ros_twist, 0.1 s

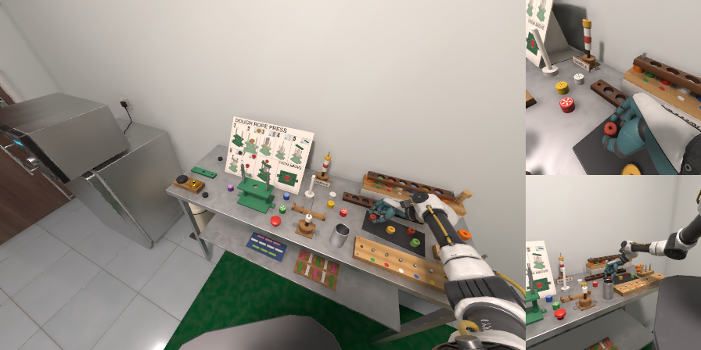R 463 -559 25, 11 44 -89, 97 -25 0, 18, tips 15 23 124, 15 70 125, 7 43 74, -10 40 66, -21 39 59. Base. Camera 76 -20 688, 73 -12 -67, -16 -99 0

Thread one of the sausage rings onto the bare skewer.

twist: {linear: {x: 0.000, y: 0.000, z: 0.000}, angular: {x: 0.00, y: 0.00, z: 0.00}}
gripper: {position: 0.015}
thumb: {thumb_x: -0.001, thumb_y: 0.047, thumb_z: 0.000}
index: {index_x: 0.001, index_y: -0.048, index_z: 0.000}
middle: {middle_x: 0.000, middle_y: 0.000, middle_z: 0.000}
ring: {ring_x: 0.000, ring_y: 0.000, ring_z: 0.000}
little: {little_x: 0.000, little_y: 0.000, little_z: 0.000}
cmd_vel: {linear: {x: 0.000, y: 0.000}, angular: {z: 0.00}}
